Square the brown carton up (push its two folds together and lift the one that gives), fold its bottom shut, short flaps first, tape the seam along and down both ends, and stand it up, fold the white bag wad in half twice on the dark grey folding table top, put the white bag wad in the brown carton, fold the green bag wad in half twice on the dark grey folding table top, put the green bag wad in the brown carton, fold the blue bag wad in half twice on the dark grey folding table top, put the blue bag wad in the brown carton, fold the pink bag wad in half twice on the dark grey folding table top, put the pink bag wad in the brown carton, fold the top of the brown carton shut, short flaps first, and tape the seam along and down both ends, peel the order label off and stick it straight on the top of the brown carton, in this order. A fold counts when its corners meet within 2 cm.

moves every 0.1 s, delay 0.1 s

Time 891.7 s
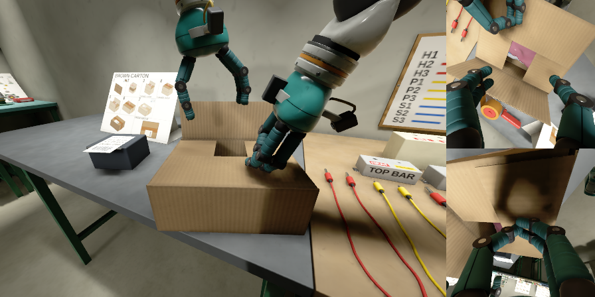C526 R514536311465591522488519403000t500495642i512501642m488502645e600453276 L497513332524597503410524462097t500560647i512445647m488445647e425443290 E502525

Ri500507505 L491488507498464485500t500498499i500499499m500499499
Ri500507505 L495496510498465485500i500498500e480492490
Ri500508505 L498503513498466486500t500503499
Rt500497502 L500506514498466486500m500498500
Rt500497501 L501507514498466486500
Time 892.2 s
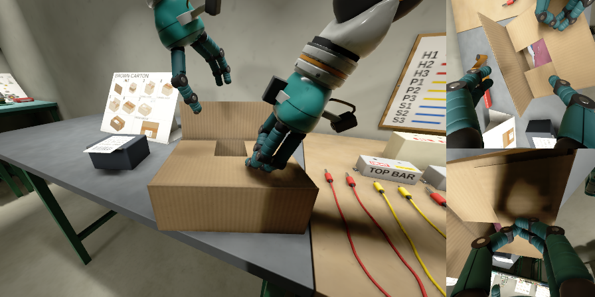C526 R514537311465591522488520403000t500493642i512500642m488503645e599453276 L494509337541588522462539416096t500557645i512444647m488445646e412438284 E502525

L501508514499467487500e505487496
L502511512499473489500e512486498
Rm500499500 L502515509499480491500e513491501
L501520504499489495500e510498503
L500523499
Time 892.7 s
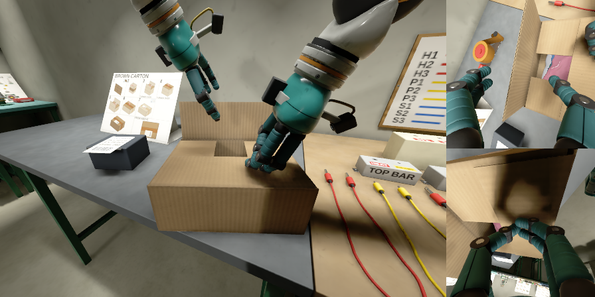C526 R514537311465591522488519403000t500491643i512499641m488503645e599453276 L495514343543580541513539409096t500557645i512444647m488444646e415433282 E502525

L500517496
L500512491
L499507488499500500500
L498505486498501501500
L499505485496502501500
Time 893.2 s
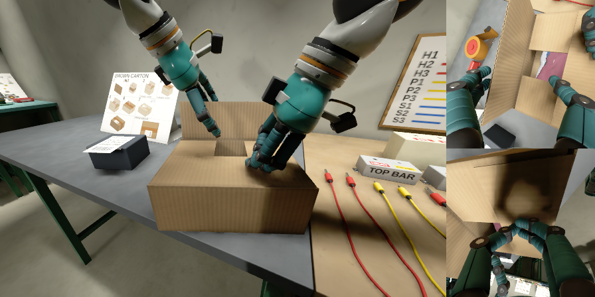C526 R514537311465591522488519403000t500491643i512500641m488502646e599453276 L494521338543581540514538409096t500557645i512444647m488444646e416434283 E502525

Rt500500501 L499505484494503501500e498497498
L498507483492503502500i500501500
L498508483492503502500m500503501
L497510484491504501500
Ri500507505 L497513484490504502500i500504500m500507501
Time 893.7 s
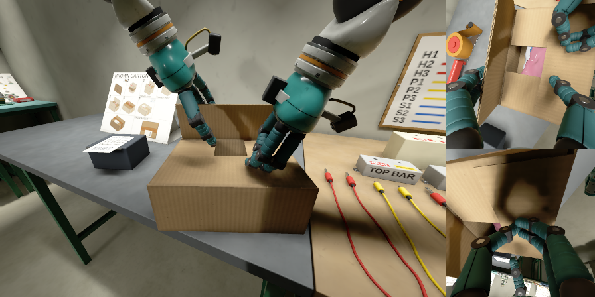C526 R514537311465591522488519403000t500491643i512500641m488502646e599453276 L493523329543586529508528404100t500557645i512441646m488439646e414433282 E502525

L497516484488505502500m500509501
Rt500501500 L497518485488505501500i500506500m500511501
L498519488490504501500i500506501m500513502
L499520491492503501500i500505501m500513502
Rm500499500 L500520494494502501500i500502501m500513502
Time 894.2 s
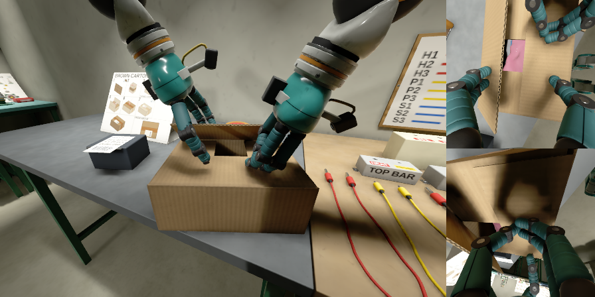C526 R514537311465591522488519403000t500491643i512499641m488502646e600453276 L492530322542590512500513401097t500557645i512445646m488440645e410441284 E502525

L501519496i500499500m500512502
L503518497497501501500i500497500m500512502
L503518497
L503518497498501500500m500511503
hold
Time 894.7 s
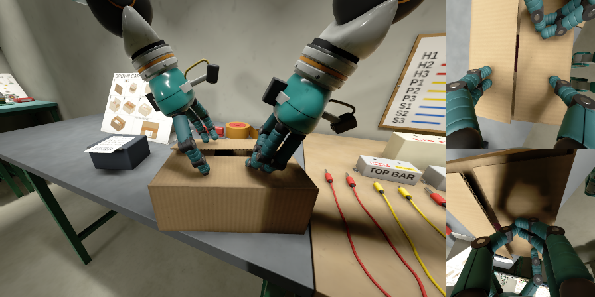C526 R514537311466591523488520403000t500491644i512499641m488502646e600453276 L492534321542590508498510400095t500556645i512444647m488443646e411445286 E502525

L502517498t500501501
Lt500502502m500511502
L502516499501500501500m500511501
Lt500503502
Lm500511501
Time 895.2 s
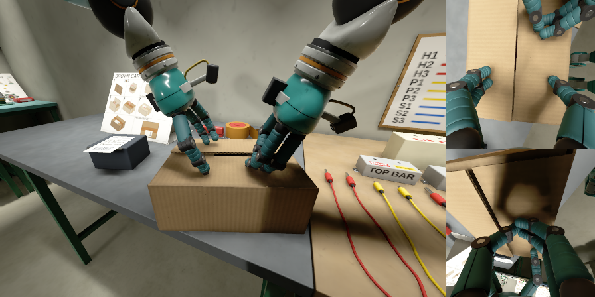C526 R514537311466591522488519403000t500491644i512499641m488502646e600453276 L492534321542590505497508400094t500555645i512444647m488444647e410446286 E502525

L502517498t500504501
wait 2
Ri500507506 Lt500505501
hold
Lt500506500m500510500
hold
Lm500509500
Lt500506500
Lt500506500m500507501
L501517498500499501500m500506501
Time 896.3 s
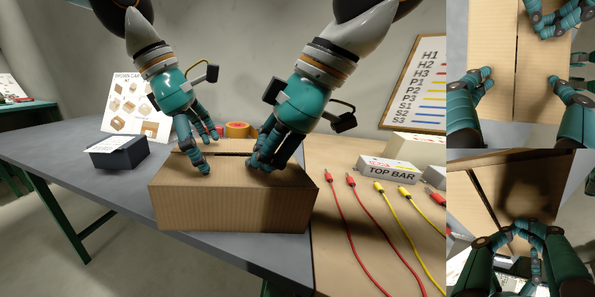C526 R514537311465591522488519403000t500491644i512499641m488502646e600453276 L493534321543590505497507400094t500556646i512444647m488447646e410447286 E502525

R502507503 L501516499498499501500
L501515499497499502500m500505501
R502506502 L501514498497500501500
R502507499499501500500 L501513496t500506499m500504501
R501507497 L500513495499501501500
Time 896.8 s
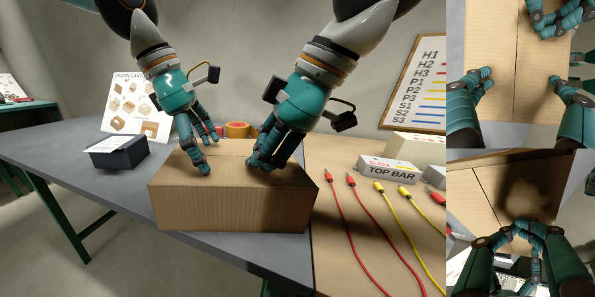C526 R514536311466591522488520403000t500491644i512499642m488502646e600453276 L493534321542591501497503400096t500559646i512444647m488446646e411448287 E502525

R501507495499502500500 L500513494499502501500t500503499m500504502
R501506494 L500513492t500503499m500504502e503503501
R501506493498502500500 L500513492498503500500t500503499m500504502e502503501
R500506492498502500500i500510505 L500513491e502505502
R500506492 L500513492499503501500e500507502
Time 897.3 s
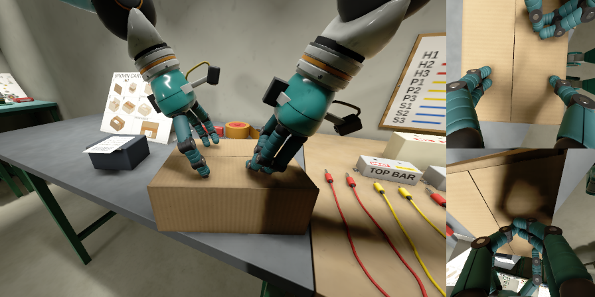C526 R514537310466591524485520403000t500490644i512497642m488502646e600453275 L493535319542591501495503400098t500558645i512444647m488442646e411447286 E502525

R500505493498501501500t500504499i500509505 L500513492t500503500m500509502e501507503
R500506495t500514494i500501502m500492496 L500513493498502501500m500510501e501507503
R500506496499501500500t500523488i500494498m500485492 L499513494e501506502
Rt500526485i500492496m500484490 Lt500506500m500512501
Rt500524486i500492496 Lm500513502
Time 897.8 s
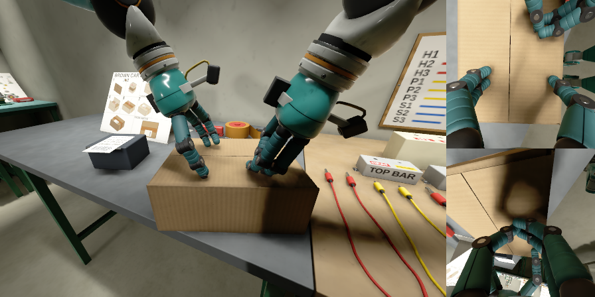C526 R514537308466591525483520403000t500493644i512496641m488499645e600453275 L493535318542591500493503400096t500555645i512444647m488440646e410447286 E502525

Rt500523487i500491496m500486492 Lt500507500
R500505497 L499513495499501501500m500513502
R501500497t500521488i500492497m500488493 L498507495m500514501
R504482497t500507495i500506501m500501498 L495488495t500507500m500514501
R507464498498501500500t500484502i500520505m500518502e509475487 L492467497t500511499i500493500m500507502
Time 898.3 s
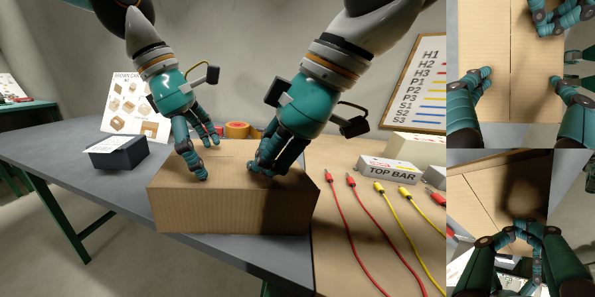C526 R514536307467591524483519403000t500495643i512497642m488499644e600452275 L492534317541591499492503400099t500561645i512444647m488444646e410447286 E502525

R510455499498503500500t500477502i500533504m500531502e509469483 L494454502t500504500m500500502
R515460500497506499500t500472503 L501457506t500501501m500495502
R527470505497508498500i500520501m500520501 L515464515500499500500t500497501m500492500
R539477510496509498500 L527469523t500498500m500491498e526490507
R547482512496509499500 L533473526501499500500m500493498e534492510
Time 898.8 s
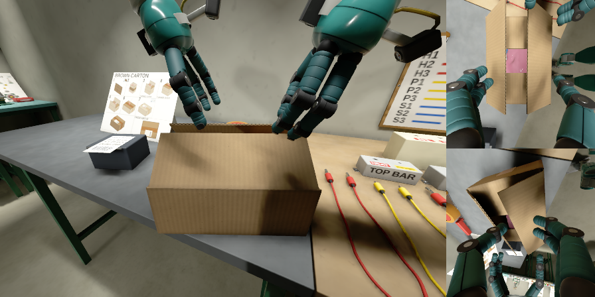C526 R522516308470592524475517405042t500469646i512529646m488529647e607440266 L493514320542591500493504400107t500565646i512438647m488444649e408439282 E502525

R550485513496509499500 L535474527502498500500
R551486513497509498500 L535475527
R551486513497509498500 L535475527501498500500
R551486513496509498500 L535475527502498500500
R551486513496509498500e511498482 L536475527502498499500
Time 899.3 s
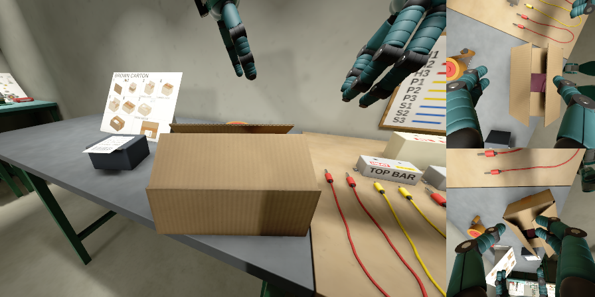C526 R552506315477595523458512410050t500466646i512532646m488533647e619439251 L513497335541591503496506400109t500564645i512438647m488438647e428437287 E502525

R551486513496509498500e509498484 L535474527502498499500
R550486513496509499500e507499487 L530478524502498500500
R550485513496509499500 L517488514
R551485513497509499500 L505498505
R550485513497509498500
